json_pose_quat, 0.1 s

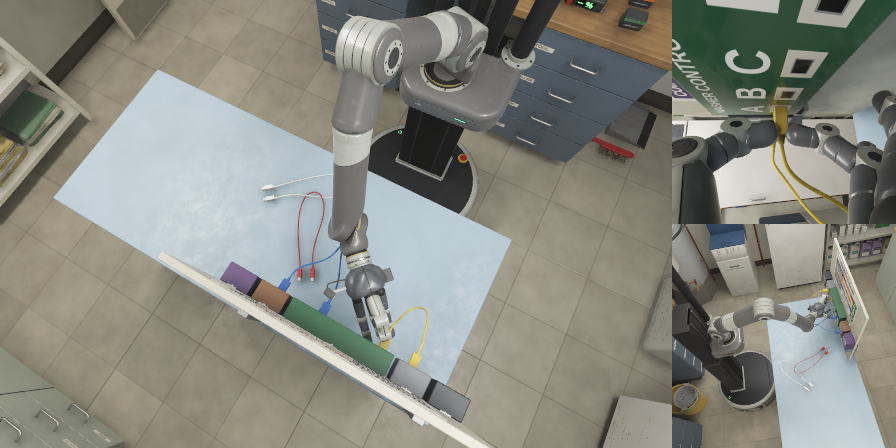R 779 153 233, 70 69 -16, -9 -14 -99, 7, tips 0 -18 157, 30 95 176, 0 12 158, -30 95 176. Base. Camera 823 112 1162, -25 -19 -95, -46 88 -6
{"arm": {"position": [0.779, 0.153, 0.233], "rotation": [0.593, -0.708, 0.283, -0.258], "gripper": 0.007, "thumb": [0.000, -0.018, 0.157], "index": [0.030, 0.095, 0.176], "middle": [0.000, 0.012, 0.158], "ring": [-0.030, 0.095, 0.176]}, "base": [0.000, 0.000, 0.000]}

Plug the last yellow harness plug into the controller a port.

{"arm": {"position": [0.786, 0.153, 0.233], "rotation": [0.592, -0.708, 0.285, -0.258], "gripper": 0.000, "thumb": [0.000, -0.017, 0.157], "middle": [0.000, 0.011, 0.158]}}
